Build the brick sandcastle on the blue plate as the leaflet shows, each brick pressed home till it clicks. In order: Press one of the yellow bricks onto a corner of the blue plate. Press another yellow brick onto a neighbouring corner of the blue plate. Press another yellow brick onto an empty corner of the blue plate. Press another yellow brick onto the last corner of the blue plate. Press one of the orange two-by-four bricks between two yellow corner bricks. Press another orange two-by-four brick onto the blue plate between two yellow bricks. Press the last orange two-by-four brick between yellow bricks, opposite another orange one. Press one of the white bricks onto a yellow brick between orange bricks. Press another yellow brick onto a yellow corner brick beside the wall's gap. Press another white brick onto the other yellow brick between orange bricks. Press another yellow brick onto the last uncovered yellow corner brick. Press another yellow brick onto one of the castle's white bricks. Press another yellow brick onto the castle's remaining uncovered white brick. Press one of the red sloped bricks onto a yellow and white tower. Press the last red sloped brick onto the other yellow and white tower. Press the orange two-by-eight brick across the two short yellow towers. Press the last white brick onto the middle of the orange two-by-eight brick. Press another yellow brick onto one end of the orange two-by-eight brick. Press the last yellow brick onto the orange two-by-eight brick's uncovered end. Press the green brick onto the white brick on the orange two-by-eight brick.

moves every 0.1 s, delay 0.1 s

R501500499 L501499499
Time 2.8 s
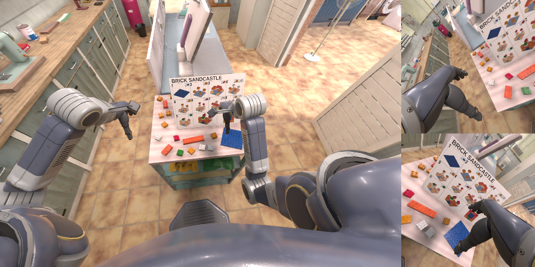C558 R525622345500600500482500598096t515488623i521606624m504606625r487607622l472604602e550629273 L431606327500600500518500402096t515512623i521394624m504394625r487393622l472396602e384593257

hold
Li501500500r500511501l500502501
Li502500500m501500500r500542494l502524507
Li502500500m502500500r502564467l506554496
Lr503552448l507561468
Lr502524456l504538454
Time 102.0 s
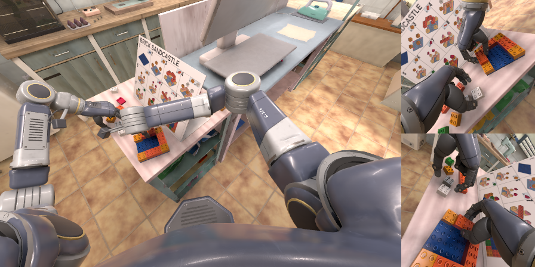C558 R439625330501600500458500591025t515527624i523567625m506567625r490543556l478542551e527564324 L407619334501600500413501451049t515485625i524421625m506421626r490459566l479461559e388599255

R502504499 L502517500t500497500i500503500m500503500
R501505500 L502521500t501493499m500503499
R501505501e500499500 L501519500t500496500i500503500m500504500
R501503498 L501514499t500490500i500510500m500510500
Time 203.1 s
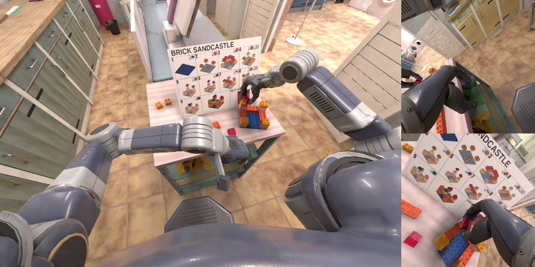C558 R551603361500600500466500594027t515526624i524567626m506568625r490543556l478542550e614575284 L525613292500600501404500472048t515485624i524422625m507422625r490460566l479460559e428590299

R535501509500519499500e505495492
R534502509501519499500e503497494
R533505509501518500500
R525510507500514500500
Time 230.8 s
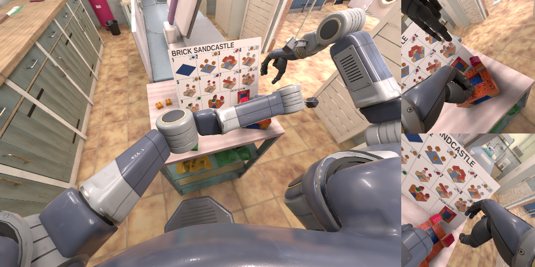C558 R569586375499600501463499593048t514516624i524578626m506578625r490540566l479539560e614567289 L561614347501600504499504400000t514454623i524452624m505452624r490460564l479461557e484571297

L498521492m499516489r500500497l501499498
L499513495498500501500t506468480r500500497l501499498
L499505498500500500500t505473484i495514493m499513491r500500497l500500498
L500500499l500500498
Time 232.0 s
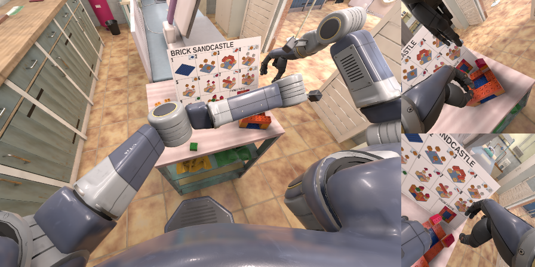C558 R568586374499600501462499593048t514516624i524578626m506578625r490540566l479539560e613566288 L556606346501600503496504400014t515467623i526438627m506436626r490460561l478460554e476569301

R459507486500491499500 L445496486500508500500i498493498m500494499l500500502
R453509483500490499500e493505510 L445499485500508500500i498498499m500499499r500499501e443514507
R451511482500490500500e492504511 L446500485499508501500m501500499l500500502e444513502
R451513482500490500500e490506513 L446501485499508501500t500499501i499500500r500500501e445513497
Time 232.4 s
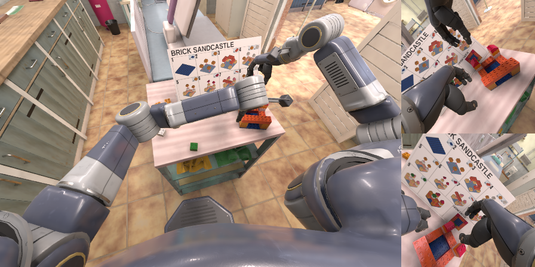C558 R552589369500600501452499588048t514516624i524578626m506578625r490540566l479539560e611569291 L534604340503600504485505401051t514486624i525421626m505420626r490460565l478460557e452576306

R452514482500489500500e488507515 L446501486499508500500m501500500e444514492
R451513483500489500500e486507517 L446502486500508500500i499501499m501501499l501501502e444514486
R451514483500489500500e484506518 L445502486500508501500e445514481
R451515483500489500500e483506519 L446502485499508501500e446513476
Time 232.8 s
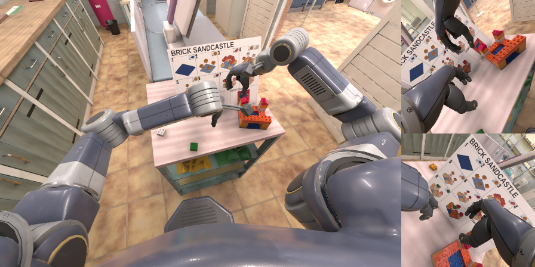C558 R531595362500600501438500579048t514516624i524578626m506578625r490540566l479539560e606571298 L511605334503600504473504404050t515486625i524421626m506421626r490460566l478460558e428582303

R452515482500490501500e480507520 L446502485499508500500e448514469
R452515482500490500500e478506520 L446502486500508500500e449514463
R452515483500489500500e475505521 L447502486500508500500e452513457
R452515483500489500500e473506521 L447503486499508500500e457512452
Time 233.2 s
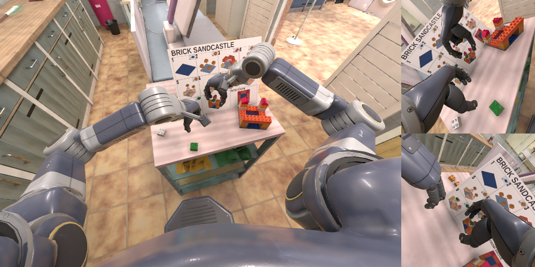C558 R511602355500600501427500568048t514516624i524578626m506578625r490540566l479539560e598573306 L487606328503600503461504408049t515485625i524422625m507421625r490460566l479461560e405588289

R452515483500490501500e470506520 L446503486499507501500e462512448
R452515483500490500500e468505520 L446502486500507501500e468512444
R452514483500489500500e466504519 L447502486500508500500e474510442
R452514482500489500500e464505517 L447502486500508500500
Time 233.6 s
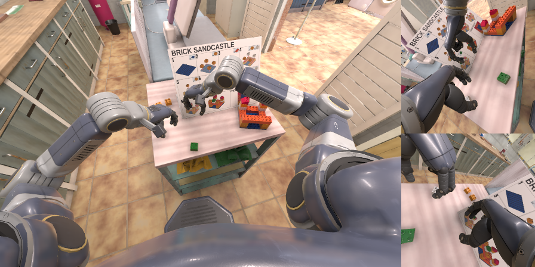C558 R490609347500600500417500555048t514516624i524578626m506578625r490540566l479539560e586575315 L464607322503600503451504413049t515485625i524422625m507421625r490460566l479461560e388593266

R452513483500490500500e463505515 L447502487500508500500
R453512483500490500500e462504513 L447502487500508501500
R454510484500490501500e461502511 L449502487500507501500
R460508486500491501500e466501508 L455501488500506501500
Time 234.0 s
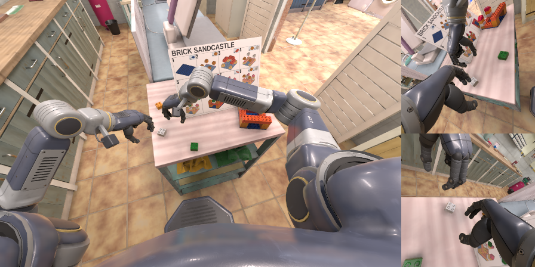C558 R469615340501600500409501541048t514516624i524578626m506578625r490540566l479539560e569577322 L442608316504600503441504419049t515485625i524422625m507421625r490460566l479461560e383597242

R468505488500493501500 L464500490499506500500
R479503492501495500500 L476499493499504500500
R488502495 L486499496500502501500
R496500497500499501500 L495500498500501501500
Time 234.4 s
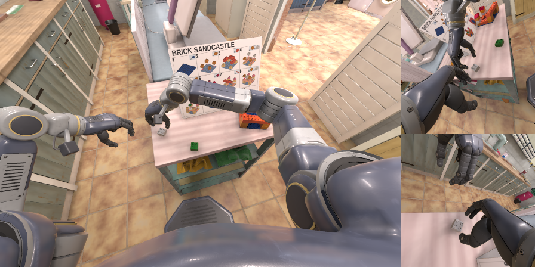C558 R454618335501600500405501531048t514516624i524578626m506578625r490540566l479539560e557577325 L426608312504600502435504424049t515485625i524422625m507421625r490460566l479461560e383598231

L499500499
hold
hold
hold
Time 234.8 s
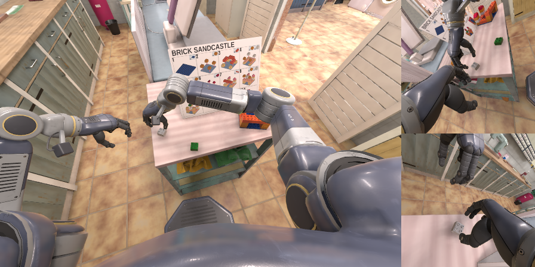C558 R453618335500600500405500530048t514516624i524578626m506578625r490540566l479539560e555577325 L424608312504600502434504425049t515485625i524422625m507421625r490460566l479461560e383598230

hold
R502500499 L502499499
R503500500 L503499499
hold
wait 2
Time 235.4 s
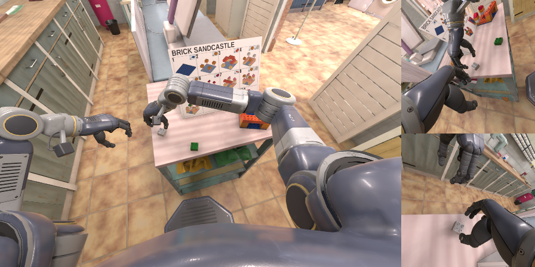C558 R453618335500600500405500530048t514516624i524578626m506578625r490540566l479539560e556577325 L424608312504600502434504425049t515485625i524422625m507421625r490460566l479461560e383597230

R501509498
R502519498500501500500t501502501i500497500m500497500
R502523498t501506500l500500499
R502520499t500503500i500497500l501500500e501508497
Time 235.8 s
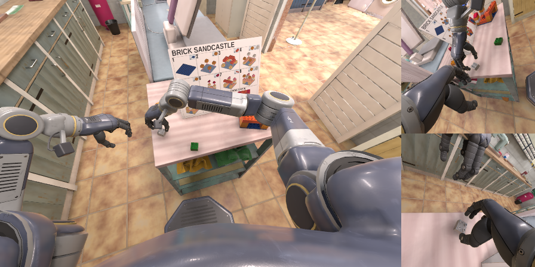C558 R454623335500600500405500531046t515516624i524577626m506577625r490540566l479539560e556580324 L424608312504600502434504425049t515485625i524422625m507421625r490460566l479461560e383597230

R502515499t500510500i500490500m500490500
R501509500t500510500i500487500m500488500
R501504499t500510500i500488500m500488500
Rt500501500i500498500m500499500
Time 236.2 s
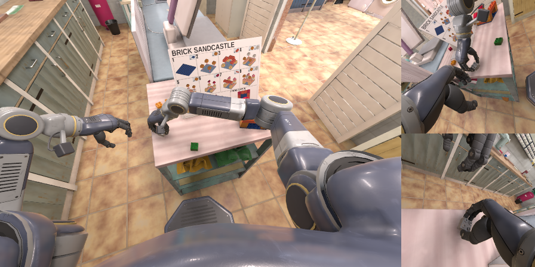C558 R453629335500600500405500531028t515524625i524568626m506568626r490540566l479539560e557583323 L424608312504600502434504425049t515485625i524422625m507421625r490460566l479461560e383598230

Rt501517495i498492497m500494497r500500498l500500499
Rt504532487i497485494m499487493r500500497l500500497 L502500501
Rt505541481i497480492m499482491 L504500505500498500500
R501498499t505539483r500500497l501500497 L506500512500494499500
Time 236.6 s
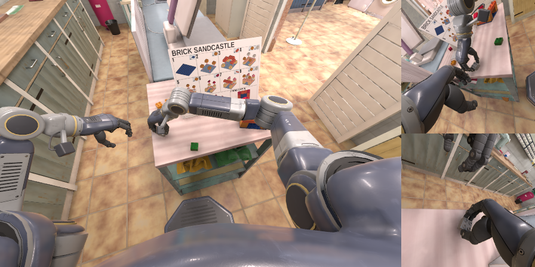C558 R454629334500600500405500531026t515526624i523567625m506567625r490540564l479539558e557583323 L424609312504600502434504425049t515485625i524422625m507421625r490460566l479461560e383598231

R501491499t505539482i498478492m499481491r500500497l501501497 L510500523501490498500
R503482500500502500500 L515500533501486497500
R514472501500508500500m499481492r500500497l500500498 L518500539500483496500
R527465502500514500500l500500498e520484502 L519500541500482496500
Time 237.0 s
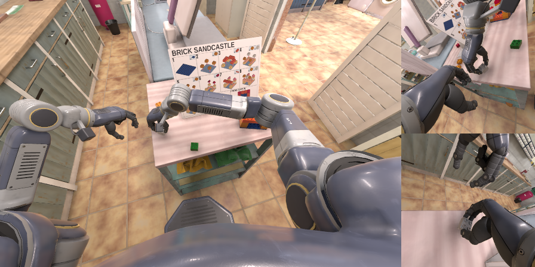C558 R455624335500600500406501533025t515527624i525567625m505567625r490540561l479540554e557581323 L429609324507600503448506415049t515485625i524422625m507421625r490460566l479461560e383598238

R540467503500517500500r500501497l500500498e530485499 L520500541501482497500
R549473504500518500500e537490494 L520500541501482497500
R553480504500519500500e540494489 L519501541500482496500
R554484504500519500500t505538483m500481492r499501499l500501499e540497485 L518501541499482496500
